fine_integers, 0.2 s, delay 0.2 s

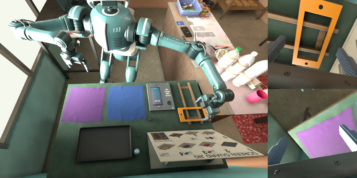R 323 -141 179, 0 0 -100, 0 100 0, 110. L 372 668 88, -1 0 -100, 95 30 -1, 110. Base. Camera 727 297 798, -48 -9 -87, -24 97 4
32321,-14079,17931,3,31415,2,11000,37174,66828,8790,-18548,-25308,93,10982,0,0,0

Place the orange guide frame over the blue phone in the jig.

32303,-14081,17938,4,31416,2,11000,37243,66831,7802,-18597,-25245,33,10982,4,-2,-2
